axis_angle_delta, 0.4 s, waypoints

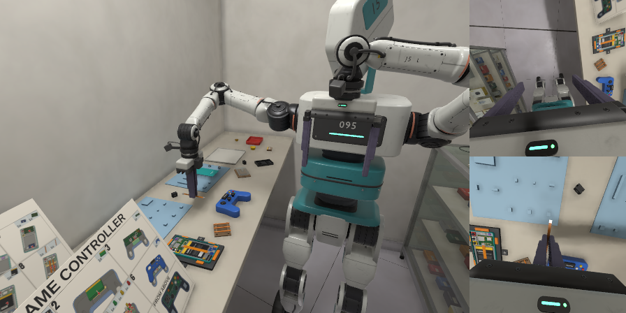R 252 -523 82, -1 0 -100, -100 -8 1, 6. L 373 -15 348, 0 0 -100, 0 -100 0, 128. Base. Camera 992 4 611, -84 -39 -38, -42 91 -1

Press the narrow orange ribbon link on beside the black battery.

right position: 12.9 7.1 0.0; rotation: 0.10 -0.35 0.93 1.0; gripper: 0.7
left position: 0.0 0.0 0.0; rotation: -0.39 0.92 -0.02 0.1
base: 0.0 0.0 0.0
